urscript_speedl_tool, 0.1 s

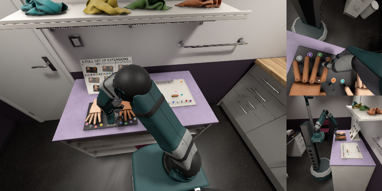R -185 715 367, 21 80 56, -28 60 -75, 0, tips 45 39 122, 21 50 122, 6 40 64. Base. Head -9 52. Camera 781, 0 78 62, 100 0 0

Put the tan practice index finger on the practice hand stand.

speedl(in_tool([-0.011, -0.020, 0.031, 0.00, 0.16, 0.21]), a=5)
rq_move(255)
set_thumb([0.000, 0.000, 0.000])
set_index([0.000, 0.000, 0.000])
set_middle([0.000, 0.000, 0.000])
set_base([0.000, 0.000, 0.00])
set_head([0.00, 0.00])
